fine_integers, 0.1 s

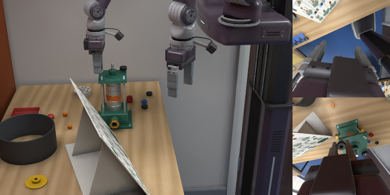R 523 -9 247, 0 0 -100, -10 -100 0, 28. L 266 335 318, 0 0 -100, -57 -82 0, 94. Base. Camera 458 1505 855, -7 -90 -44, -100 8 -1
52280,-898,24688,-31353,1537,20,2770,26564,33506,31800,-29947,9394,65,9400,0,0,0

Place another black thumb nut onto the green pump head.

52332,-1063,24599,-31351,1547,23,107,26576,33489,31805,-29937,9395,66,9400,3,4,-5
